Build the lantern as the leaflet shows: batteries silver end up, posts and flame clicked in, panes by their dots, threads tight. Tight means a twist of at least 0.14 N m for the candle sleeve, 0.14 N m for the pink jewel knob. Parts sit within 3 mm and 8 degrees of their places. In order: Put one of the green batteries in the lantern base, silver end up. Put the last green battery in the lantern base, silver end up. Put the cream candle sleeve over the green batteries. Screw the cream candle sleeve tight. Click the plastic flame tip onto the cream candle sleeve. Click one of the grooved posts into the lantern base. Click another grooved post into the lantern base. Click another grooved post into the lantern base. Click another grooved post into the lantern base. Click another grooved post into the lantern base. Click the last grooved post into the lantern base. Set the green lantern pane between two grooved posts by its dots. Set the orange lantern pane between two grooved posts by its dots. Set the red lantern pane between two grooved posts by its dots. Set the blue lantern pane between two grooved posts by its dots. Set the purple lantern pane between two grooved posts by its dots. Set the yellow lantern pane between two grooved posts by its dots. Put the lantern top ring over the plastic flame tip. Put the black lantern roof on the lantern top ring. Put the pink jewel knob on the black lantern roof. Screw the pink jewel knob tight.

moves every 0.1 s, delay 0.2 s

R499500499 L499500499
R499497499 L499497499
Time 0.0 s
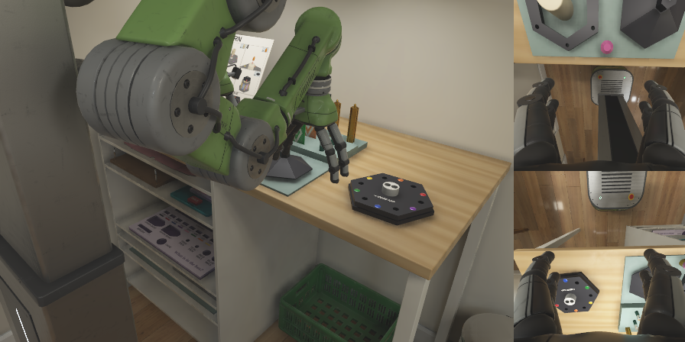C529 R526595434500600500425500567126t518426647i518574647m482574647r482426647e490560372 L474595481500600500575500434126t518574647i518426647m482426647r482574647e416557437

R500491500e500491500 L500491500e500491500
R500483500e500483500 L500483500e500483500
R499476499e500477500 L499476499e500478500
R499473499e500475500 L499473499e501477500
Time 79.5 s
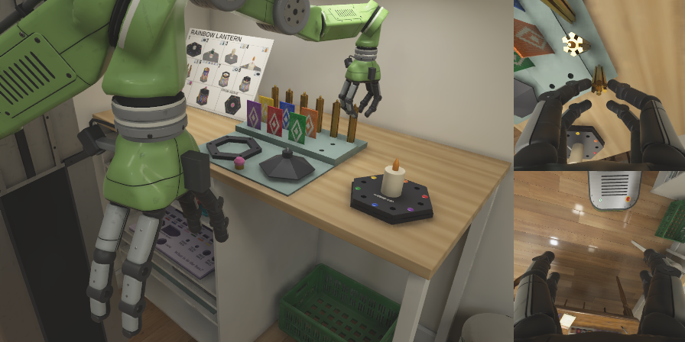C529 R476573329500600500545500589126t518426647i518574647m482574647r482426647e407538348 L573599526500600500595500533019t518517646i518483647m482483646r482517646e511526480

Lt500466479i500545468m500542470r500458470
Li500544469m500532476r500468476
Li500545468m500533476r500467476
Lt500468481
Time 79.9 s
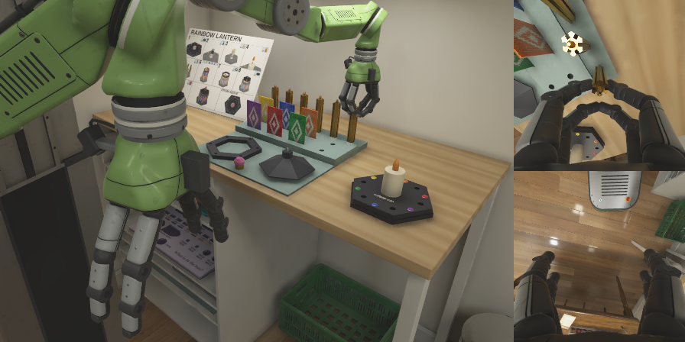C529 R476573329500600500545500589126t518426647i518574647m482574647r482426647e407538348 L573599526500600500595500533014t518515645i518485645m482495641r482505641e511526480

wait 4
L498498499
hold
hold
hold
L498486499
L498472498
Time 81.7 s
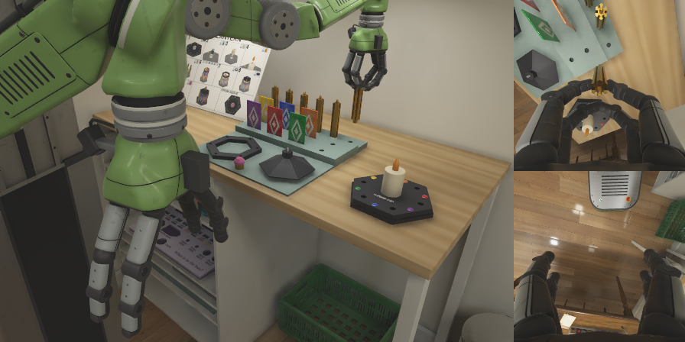C529 R476573329500600500545500589126t518426647i518574647m482574647r482426647e407538348 L568574500501600501595498532014t518514645i518485645m482495641r482505641e502534464

L488501437
L490500438499501501500
L493500437
L498500436
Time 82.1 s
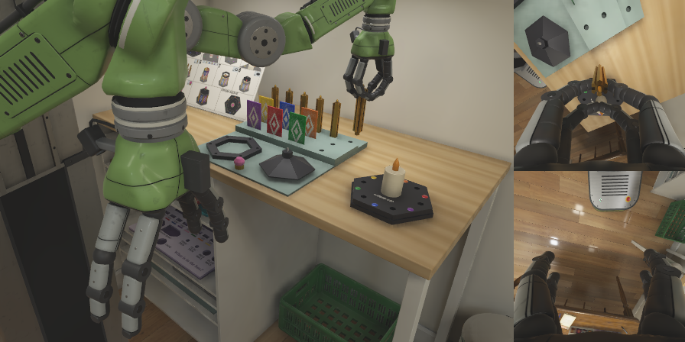C529 R476573329500600500545500589126t518426647i518574647m482574647r482426647e407538348 L564573473501600501595499531014t518514645i518485645m482495641r482505641e495538450

L506501437
L512502439499501501500
L518508444
L521516452
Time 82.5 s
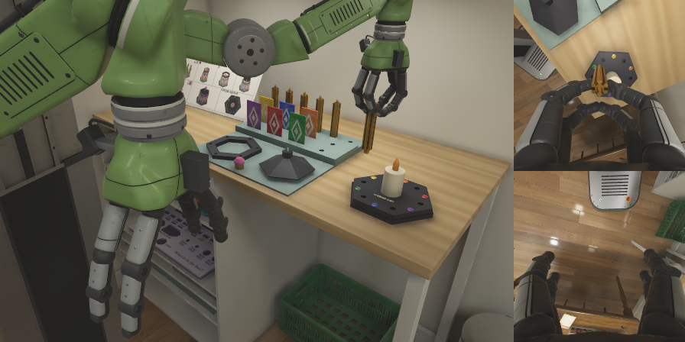C529 R476573329500600500545500589126t518426647i518574647m482574647r482426647e407538348 L566574450500600501595499531014t518514645i518485645m482495641r482505641e496539440

L517526465499501499500
L510531478
L504530489
L500524496
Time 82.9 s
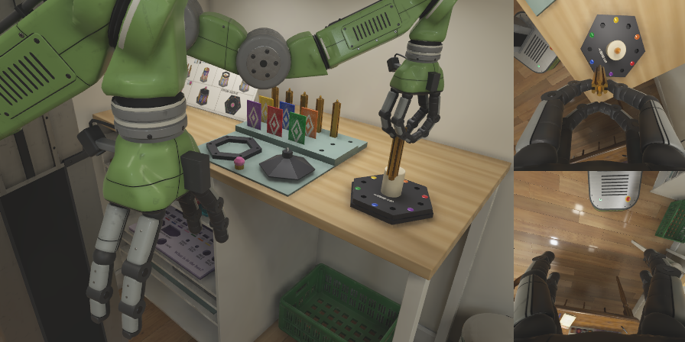C529 R477573329500600500545500589126t518426647i518574647m482574647r482426647e407538348 L575583432499600500596501529014t518514645i518485645m482495641r482505641e502545434

L498514499
hold
L499500500
hold
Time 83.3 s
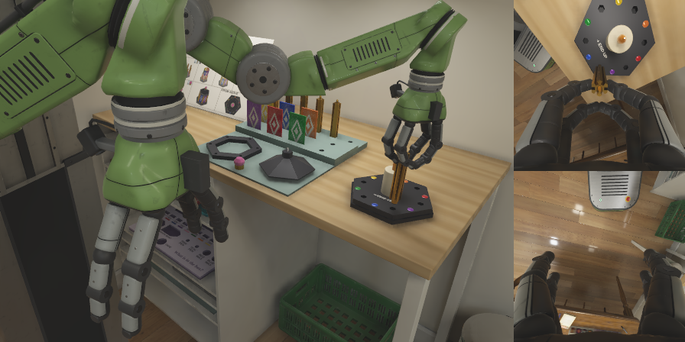C529 R476573329500600500545500589126t518426647i518574647m482574647r482426647e407538348 L576592430500600500596500529014t518514645i518485645m482495641r482505641e501549434

hold
L499501500501500500500
L498503499501501501500
L498504499
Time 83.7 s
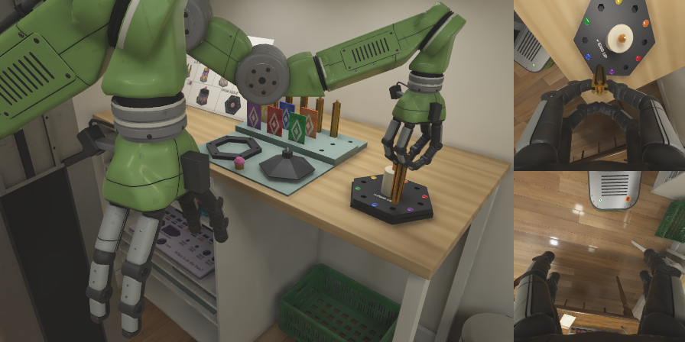C529 R476573329500600500545500589126t518426647i518574647m482574647r482426647e407538348 L576592430500600500596500529014t518514645i518485645m482495641r482505641e501549434

L499505499
L499504500
L499503500
L498503500
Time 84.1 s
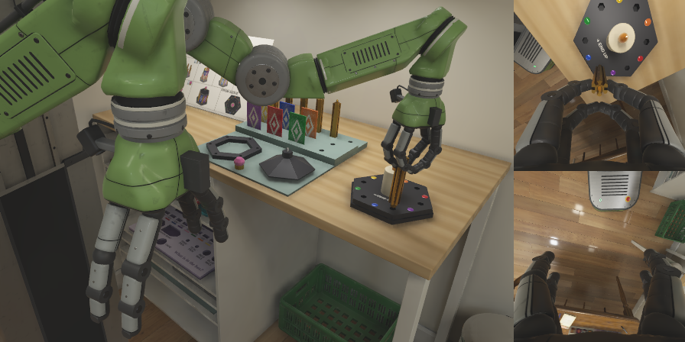C529 R476573329500600500545500589126t518426647i518574647m482574647r482426647e407538348 L576595430499600501596501528014t518514645i518485645m482495641r482505641e501550433

L498503500
L499502500
hold
hold
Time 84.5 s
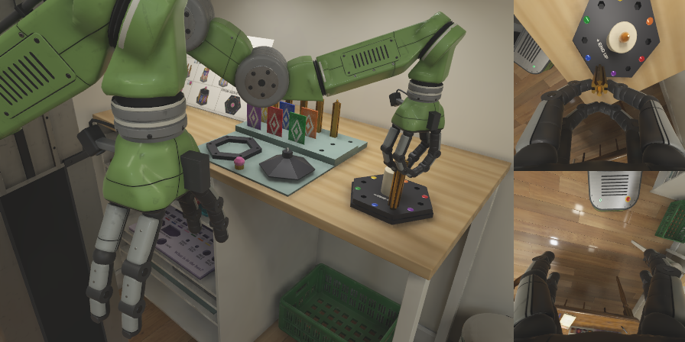C529 R476573329500600500545500589126t518426647i518574647m482574647r482426647e407538348 L576596430499600501596501528014t518514645i518485645m482495641r482505641e501550433

hold
hold
hold
L498499500
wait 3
L499501500
L499504500
L498505500
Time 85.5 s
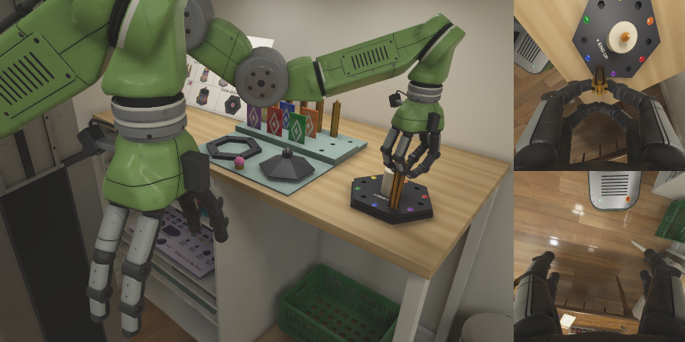C529 R476573329500600500545500589126t518426647i518574647m482574647r482426647e407538348 L576597430499600501596501528014t518514645i518485645m482495641r482505641e501550433

L498504500
L498506500i500545469
L498508500
L498510501
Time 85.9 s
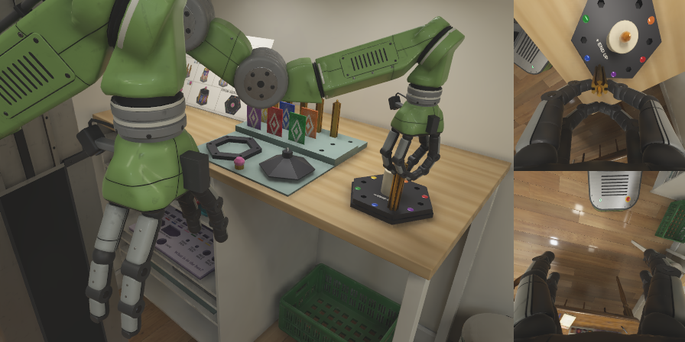C529 R476573329500600500545500589126t518426647i518574647m482574647r482426647e407538348 L576598430500600501596500528014t519514645i518485645m482495641r482505641e501551433

L498512501
hold
hold
hold
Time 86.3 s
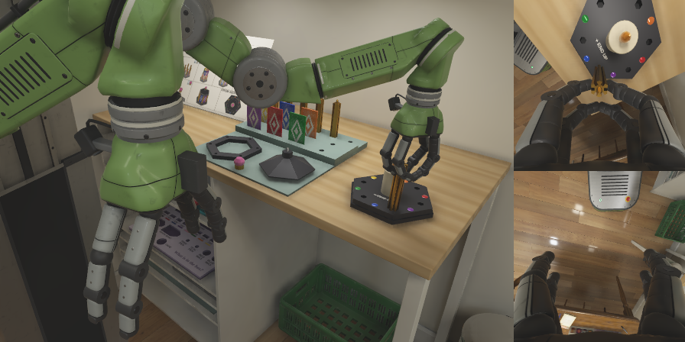C529 R476573329500600500545500589126t518426647i518574647m482574647r482426647e407538348 L576598430500600501596500528013t519514644i518485645m482495641r482505641e501551433

L498506500
L498502500t500476487i500537479m500526483r500474483
L498501500t500491496i500514495m500510495r500490495
L498500500t500501500i500500501m500500501r500500501
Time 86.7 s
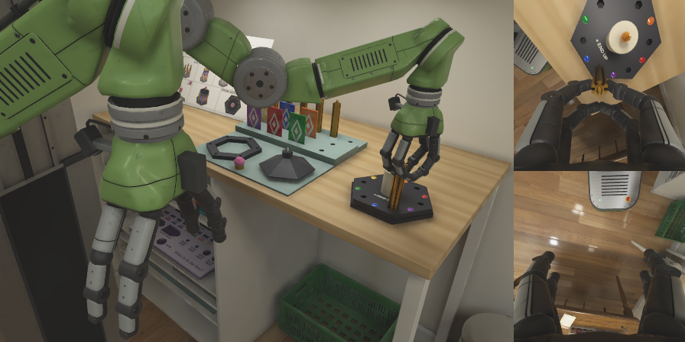C529 R476573329500600500545500589126t518426647i518574647m482574647r482426647e407538348 L576598430499600501596500528014t519514644i518485645m482495641r482505641e501551433

Lt500501500i500499500m500499500r500501500
Lt500501500i500499500m500499500r500501500
Lt500501500i500499499m500499499r500501499
hold
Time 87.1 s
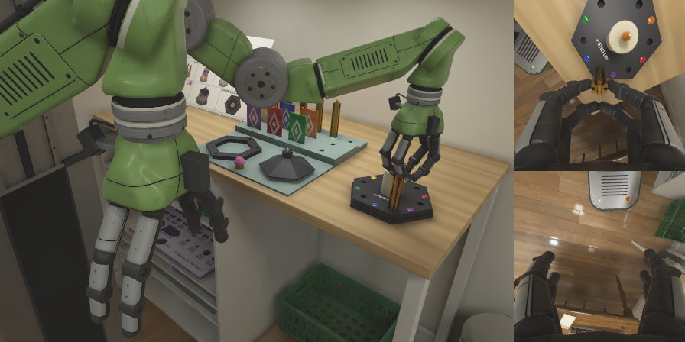C529 R476573329500600500545500589126t518426647i518574647m482574647r482426647e407538348 L576598430499600501596501528019t519517645i518482646m482493642r482507642e501551433

L498497500
L498486500
L499473500500500499500t500500499
L499458502
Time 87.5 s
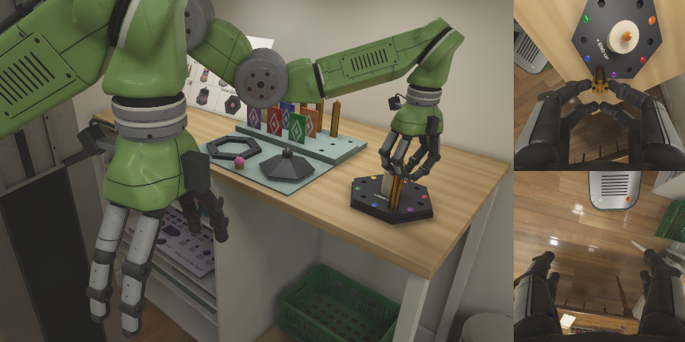C529 R476573329500600500545500589126t518426647i518574647m482574647r482426647e407538348 L576596430499600501596501528021t519518645i518482645m482492642r482508642e501550433

L498450507t500501500m500496501r500504501
L496457525t500501501i500498501m500491503r500509503
L494471544500499501500t500503502i500497501m500489504r500511504
L493487557i500497501m500491503r500510503
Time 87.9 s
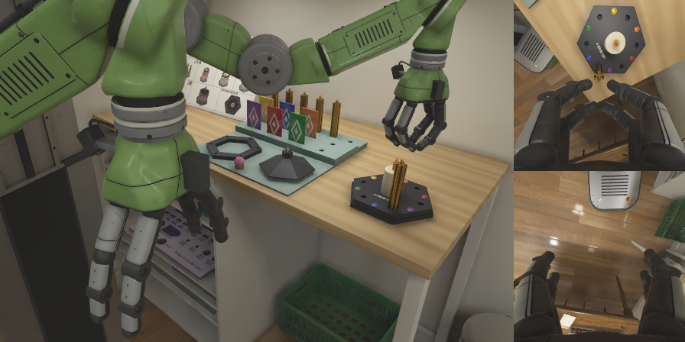C529 R476573329500600500545500589126t518426647i518574647m482574647r482426647e407538348 L575577437501600501596499528022t519519645i518481646m482487644r482513644e502542435

L493499561t500502501m500494502r500506502
L493505562500499500500r500504501
L493505561m500498501
L493504561501499500500t500501500
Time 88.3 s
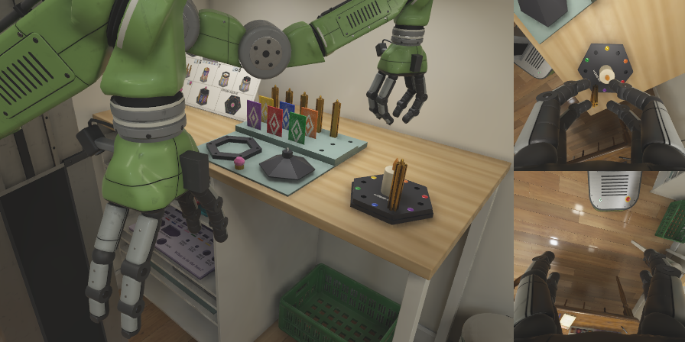C529 R476573329500600500545500589126t518426647i518574647m482574647r482426647e407538348 L571576463500600500595500530026t519521646i518479646m482479646r482521646e501540446

L492504560m500499500
L492504561501499500500i500499500
L492504561
L492504561
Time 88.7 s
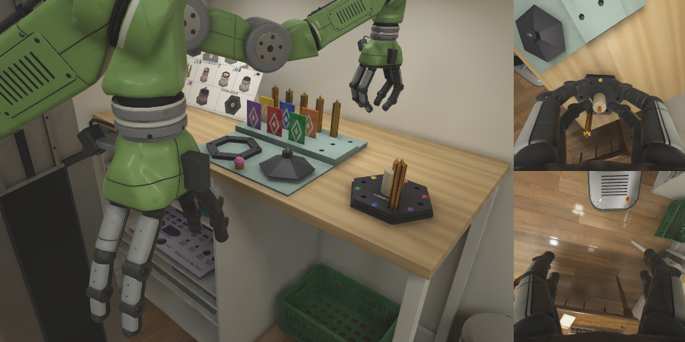C529 R476573329500600500545500589126t518426647i518574647m482574647r482426647e407538348 L568578486500600500595500531027t519522646i518479646m482478646r482522646e501539457

L492505561501499499500
L493504561
L493504560
L493507558501499499500
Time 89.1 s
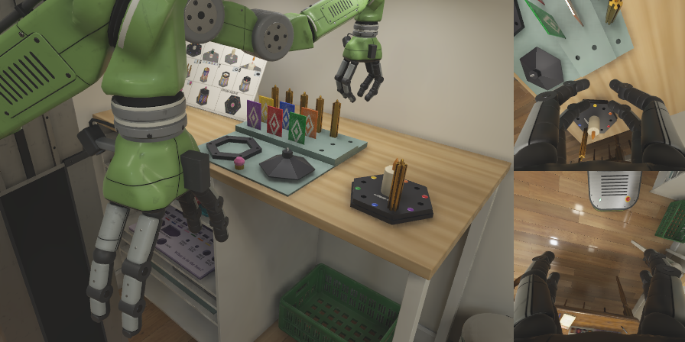C529 R476573329500600500545500589126t518426647i518574647m482574647r482426647e407538348 L564581513500600500595501532028t519522646i518478646m482478646r482522646e503535471

L493511551
L495515535
L497516518
L499511506
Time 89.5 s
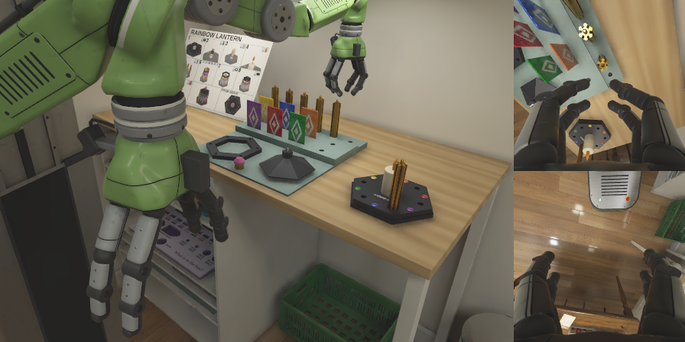C529 R476573329500600500545500589126t518426647i518574647m482574647r482426647e407538348 L561587535500600499595501533028t519522646i518478646m482478646r482522646e504529483

hold
L499499498
Le501483501
hold
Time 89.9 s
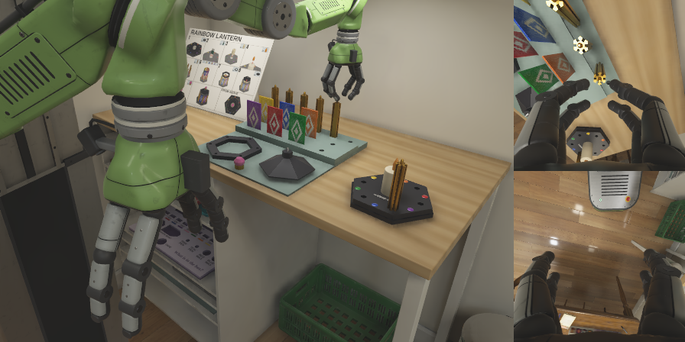C529 R476573329500600500545500589126t518426647i518574647m482574647r482426647e407538348 L561589536500600500595500533028t519522646i518478646m482478646r482522646e504529484

hold
L499506500
L499512500
L499515500
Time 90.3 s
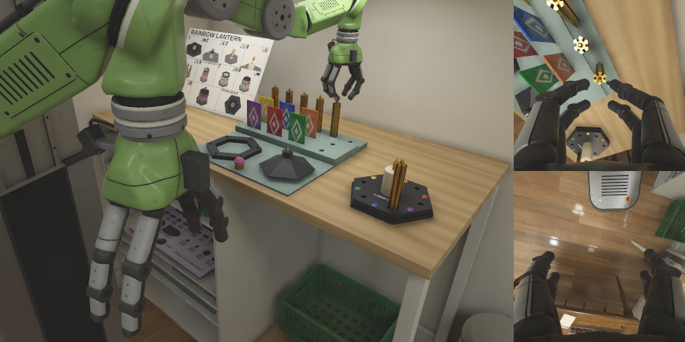C529 R476573329500600500545500589126t518426647i518574647m482574647r482426647e407538348 L561590536500600500595500533028t519522646i518478646m482478646r482522646e504529484

L499515499
L498513499
L498509499t500498500i500502500m500502500r500498500
L498506500t500493500i500507500m500508500r500492500
